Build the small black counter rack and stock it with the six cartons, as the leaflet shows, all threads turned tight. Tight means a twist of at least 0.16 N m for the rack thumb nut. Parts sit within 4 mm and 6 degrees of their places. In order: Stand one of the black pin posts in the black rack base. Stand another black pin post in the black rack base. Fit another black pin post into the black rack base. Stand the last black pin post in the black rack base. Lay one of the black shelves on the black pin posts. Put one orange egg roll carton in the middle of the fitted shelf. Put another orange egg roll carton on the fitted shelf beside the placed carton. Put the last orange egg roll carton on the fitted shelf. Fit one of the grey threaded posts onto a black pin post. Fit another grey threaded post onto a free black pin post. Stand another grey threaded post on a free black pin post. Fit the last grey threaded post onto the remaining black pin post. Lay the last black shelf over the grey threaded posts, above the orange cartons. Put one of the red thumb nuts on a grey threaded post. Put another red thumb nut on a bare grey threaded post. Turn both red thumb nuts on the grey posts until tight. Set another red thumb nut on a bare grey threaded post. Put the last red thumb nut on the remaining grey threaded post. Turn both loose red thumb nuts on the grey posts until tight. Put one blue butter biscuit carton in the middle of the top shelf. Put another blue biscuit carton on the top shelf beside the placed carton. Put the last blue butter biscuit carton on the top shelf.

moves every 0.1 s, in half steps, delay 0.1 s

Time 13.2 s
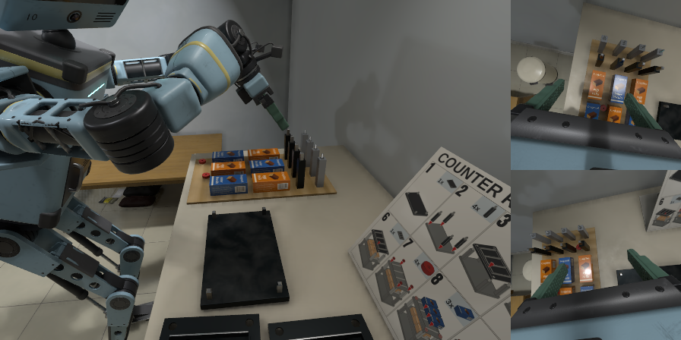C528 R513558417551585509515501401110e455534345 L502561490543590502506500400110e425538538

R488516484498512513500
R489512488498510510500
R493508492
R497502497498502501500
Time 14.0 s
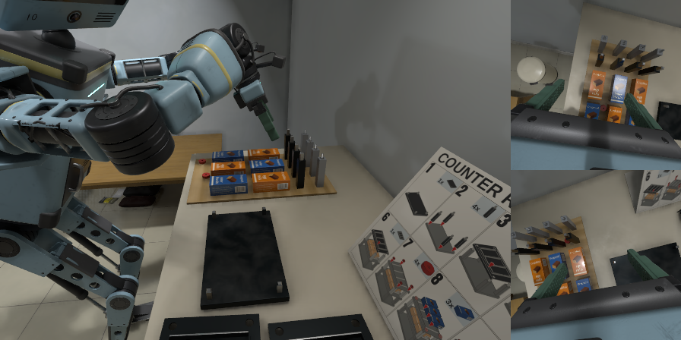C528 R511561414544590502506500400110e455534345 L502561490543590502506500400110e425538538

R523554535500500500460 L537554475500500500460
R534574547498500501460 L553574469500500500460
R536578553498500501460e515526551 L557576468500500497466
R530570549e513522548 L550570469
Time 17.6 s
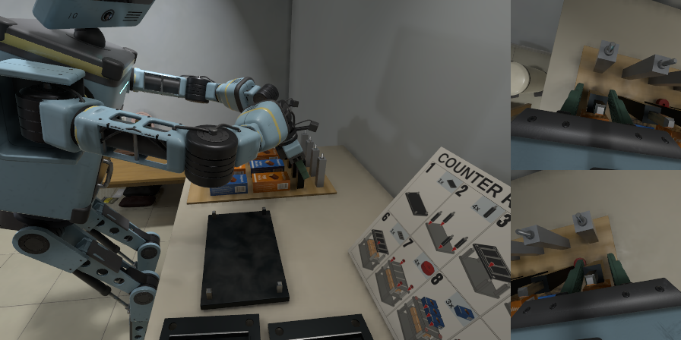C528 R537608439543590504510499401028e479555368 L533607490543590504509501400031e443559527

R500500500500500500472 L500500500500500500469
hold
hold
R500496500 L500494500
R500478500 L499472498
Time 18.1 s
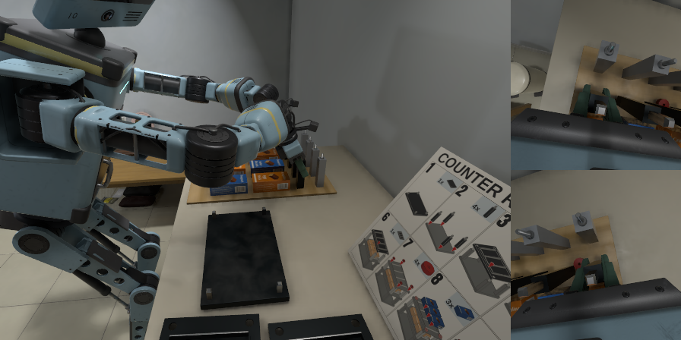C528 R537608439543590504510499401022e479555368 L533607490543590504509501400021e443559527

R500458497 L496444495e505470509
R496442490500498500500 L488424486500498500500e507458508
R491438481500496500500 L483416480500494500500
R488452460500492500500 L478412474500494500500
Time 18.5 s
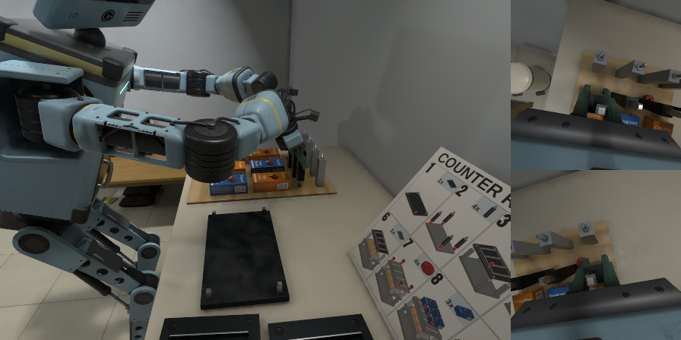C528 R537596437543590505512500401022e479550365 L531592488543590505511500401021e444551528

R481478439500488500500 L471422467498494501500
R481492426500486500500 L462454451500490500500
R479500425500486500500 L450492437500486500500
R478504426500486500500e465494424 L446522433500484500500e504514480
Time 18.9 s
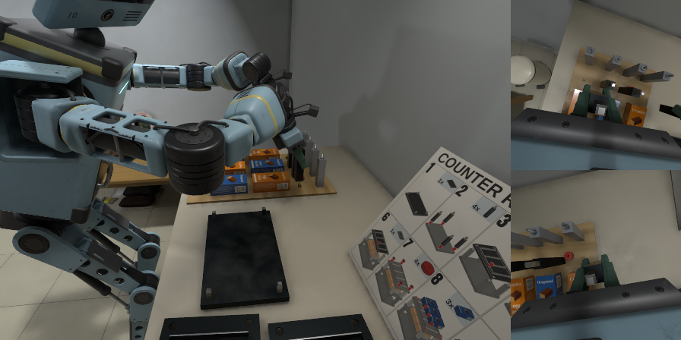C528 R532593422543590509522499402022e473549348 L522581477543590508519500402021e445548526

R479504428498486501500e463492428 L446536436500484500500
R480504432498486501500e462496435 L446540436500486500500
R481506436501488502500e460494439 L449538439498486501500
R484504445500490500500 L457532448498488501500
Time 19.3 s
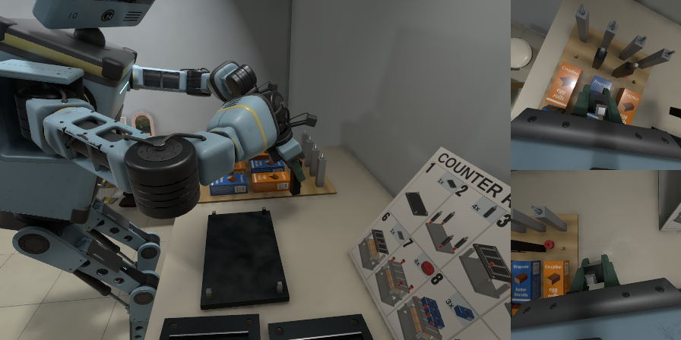C528 R528594407541590513532500405022e465548333 L510590463541590513530500405021e446553520

R486502457500492500500 L464526459501492502500
R493502477 L480514477501496502500
hold
L501500502
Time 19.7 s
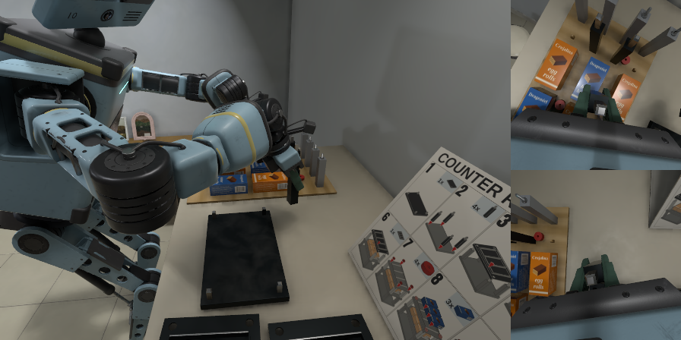C528 R526595401540590515535500406022e461547328 L505593458540590515534501406021e446555516

hold
L500500500 B500500499
B499495491
B499488477
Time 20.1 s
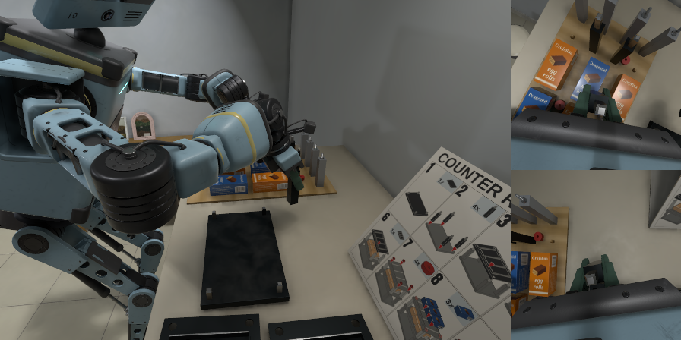C528 R526595399540590514534499406022e460547327 L505593456540590514533500406021e447555515

R500500494 B498480462
B497474451
B497471445
R499500498500498500500 B497472446
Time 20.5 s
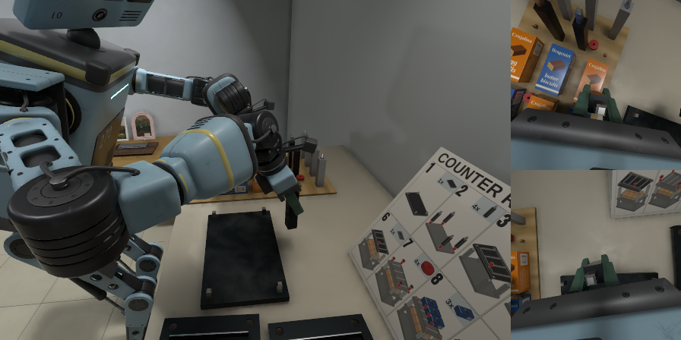C528 R520595366542590509521500402022e444547304 L508593425542590509519501402021e458555492

B497476453
L500500503499500498500 B498482465
R498498504 B499490480
hold
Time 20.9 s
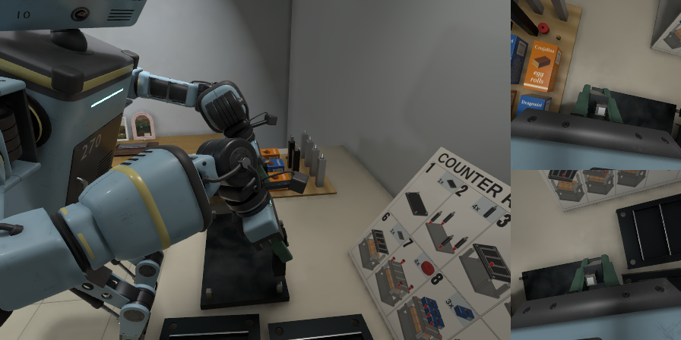C528 R511595340543590504510500401022e430547288 L506593401543590504508501400021e464556473

hold
hold
hold
hold
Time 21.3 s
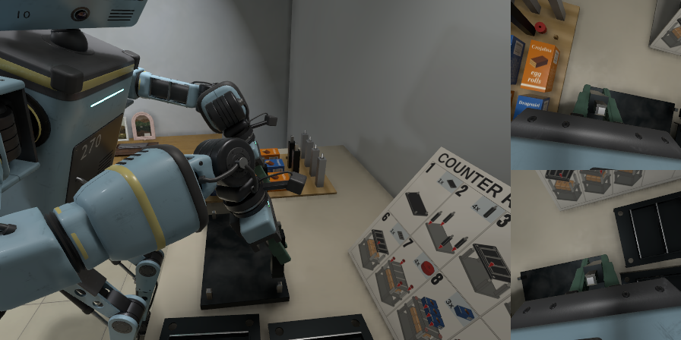C528 R512595342543590504510499401022e430547289 L507593402543590504508500400021e464556474

hold
hold
R505512496 L500516494
R508524493 L502530487
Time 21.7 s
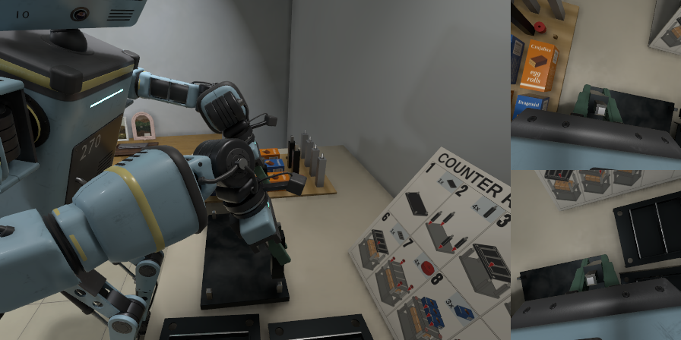C528 R512596341543590504510499401022e430547288 L506594401543590504508500400021e464556473

R506520495 L502522490
hold
hold
L500500500500498500500
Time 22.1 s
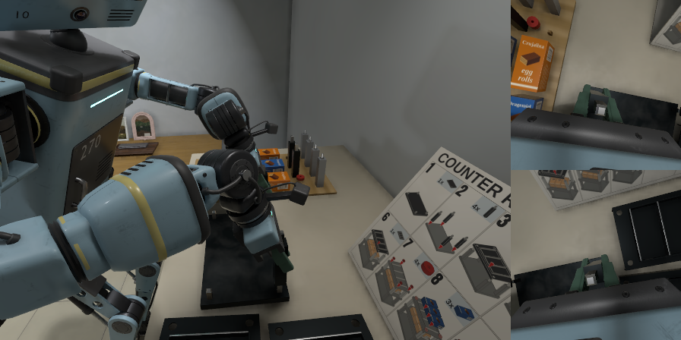C528 R513598341543590504510499401022e430548289 L507597400543590504508500400021e464558472

hold
hold
hold
R499502498502498499500 L498502501
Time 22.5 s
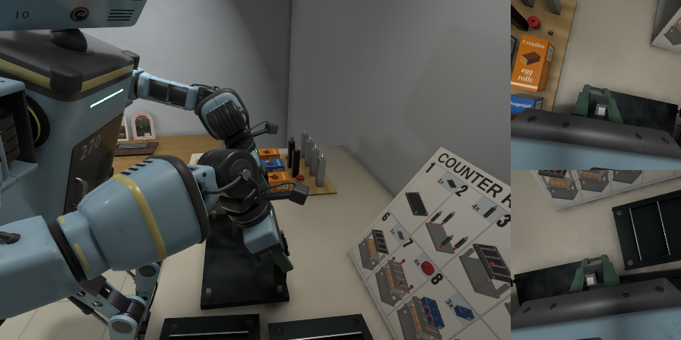C528 R513598340543590504510499401022e430548289 L507597400543590504509500400021e464558472

R499506498 L500504500
R500508500 L500508500
R501510502 L500510500
R500510500 L500510500
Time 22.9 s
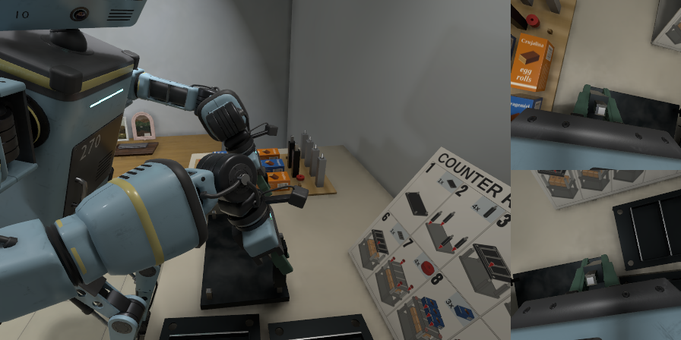C528 R513600340543590505511500401022e429549288 L507599400543590504509500400021e463559472

R500510500 L500510500
R500510500 L500510500
R500512500 L499512498
R500510500 L500510500
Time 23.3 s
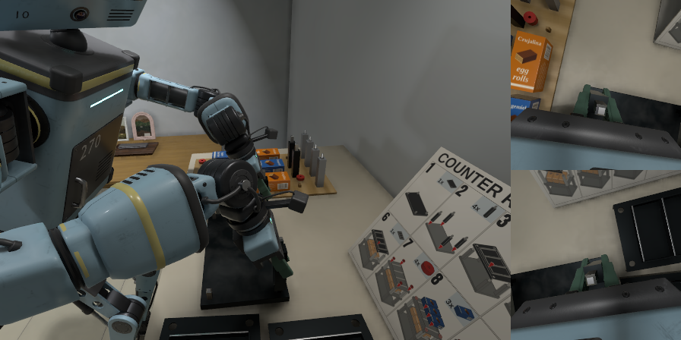C528 R513602340543590505511500401022e429550288 L507601400543590504509500400021e463560472

R500510500 L498510501
R500510500 L498510501
R500510500 L499510498
R500510500 L499510498
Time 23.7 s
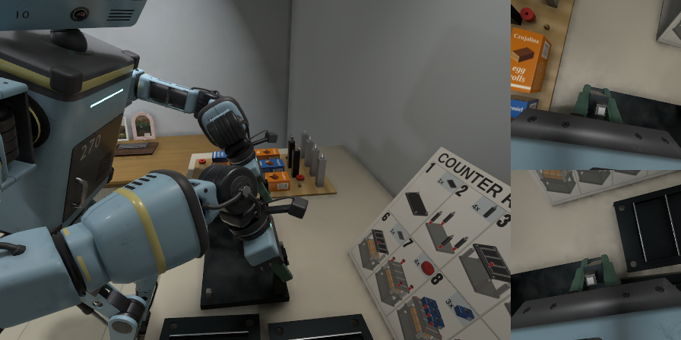C528 R513605340543590505511500401022e429551289 L507604400543590504509500400021e463561472

R499508498 L499510498
R499506498 L498506501
hold
hold
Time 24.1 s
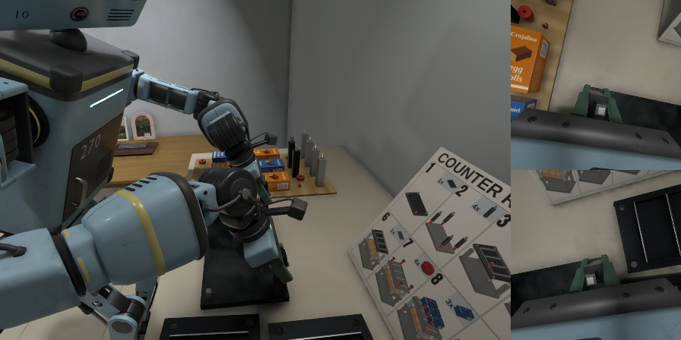C528 R513605340543590505511500401022e429551289 L507605400544590504509500400021e463562472

R500500500500500500500 L500500500500500500500
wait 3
R500500500500500500522 L500500500500500500522
hold
hold
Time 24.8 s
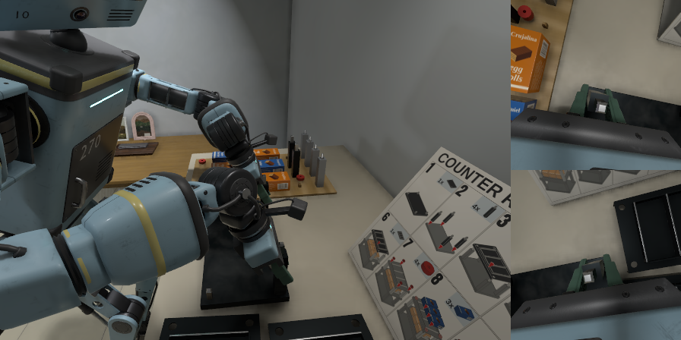C528 R513605340543590505511500401043e429551289 L507605400544590504509500400042e462562472

hold
R500490500 L500490500
R500466500 L500466500501500502500
R500438500 L500438500
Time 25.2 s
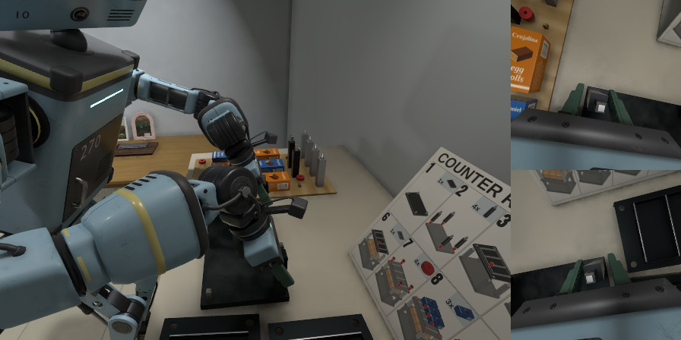C528 R513602340543590505511500401044e429550288 L507601400543590504509500400043e463560472

R498416501 L499416498
R502408509 L504410505500502500500
R513416523498504501500 L520418520500504500500e511450512
R527438546500506503500 L540440537501506502500
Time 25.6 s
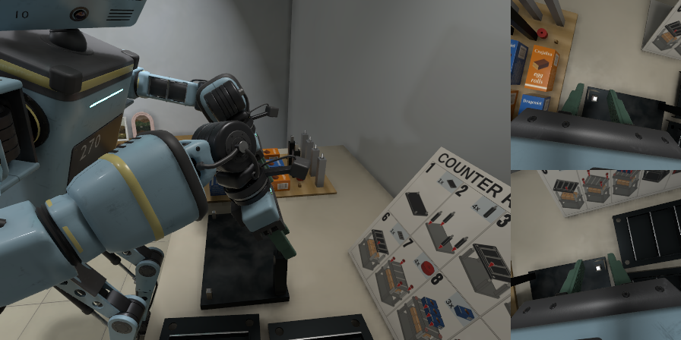C528 R514583343543590504510500401044e433544290 L509583402543590504507501400043e465550472

R540474569501510502500e565486552 L560474553501508502500
R549504582500512500500 L571502563500510500500
R553512587498512501500 L574512566500510500500
R551512585498512501500 L571510565500512500500
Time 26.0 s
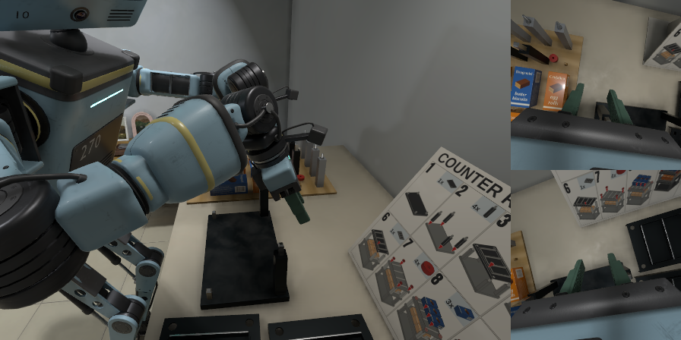C528 R524581360542591501502500400044e448543304 L523581415543590501500501400043e466548481

R549514582500512500500 L570510564500512500500
R545512578500510500500 L566510559500510500500
R537510566499508498500 L555508550500508500500
R528506547499506498500e524494551 L539506538500506500500
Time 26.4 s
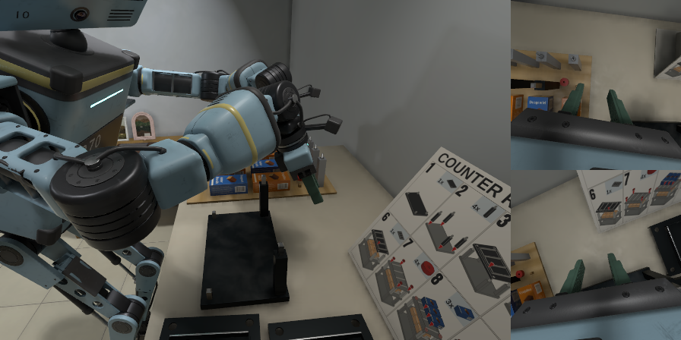C528 R534584376542591496494499400044e459544322 L538583427542591498492501400043e466548487

R513504523 L519502518
hold
hold
hold
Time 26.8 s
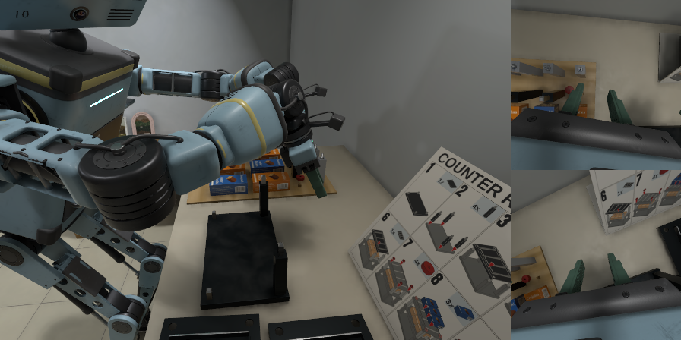C528 R536584379542591496493499400044e461544325 L540583430542591497491501400043e466548487

hold
hold
B500504507
B500511519
R501498504500500500500 B500519533
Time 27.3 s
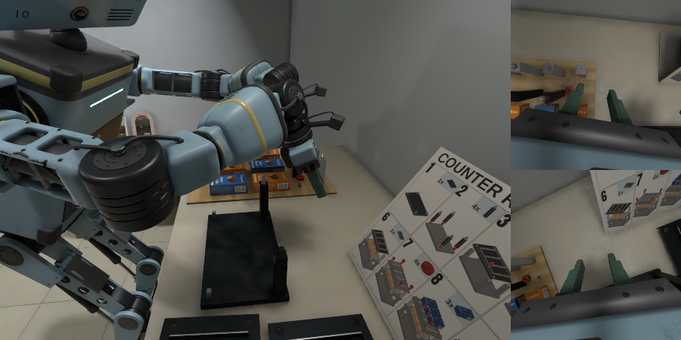C528 R536584382542591497494499400044e463544329 L540583432542591498492501400043e464548492

B499525542
B499526543
R497500500 B499522537
B500515526
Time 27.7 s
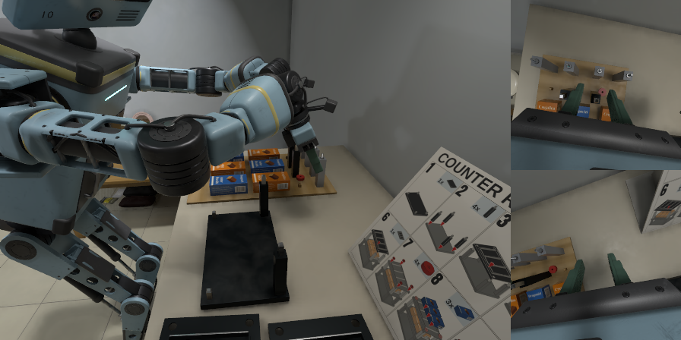C528 R539584415542591502507499400044e473544353 L536583465542591503505501400043e454548514

hold
hold
hold
hold
